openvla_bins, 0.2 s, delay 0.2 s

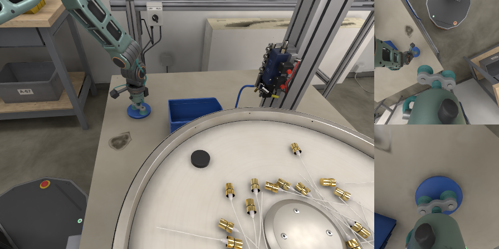R -198 -58 878, -5 70 71, -79 -46 40, 0. L -388 -388 580, -4 71 70, -80 -44 40, 40. Camera 594, 4 -71 -70

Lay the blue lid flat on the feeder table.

128 128 128 128 128 128 0 128 128 128 128 128 128 255
